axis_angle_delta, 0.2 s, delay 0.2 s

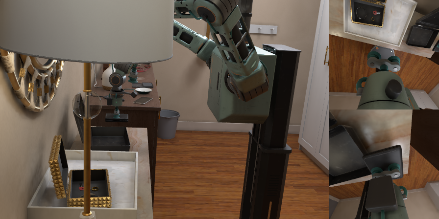R 531 -345 86, 0 1 -100, 2 -100 -1, 0. L 455 205 392, 10 -9 -99, 2 -100 10, 40. Camera 448 1492 659, -8 -96 -27, -100 7 6

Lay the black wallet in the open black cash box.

right position: 1.8 9.5 0.2; rotation: -0.07 0.14 0.99 2.8
left position: 0.1 0.1 -0.1
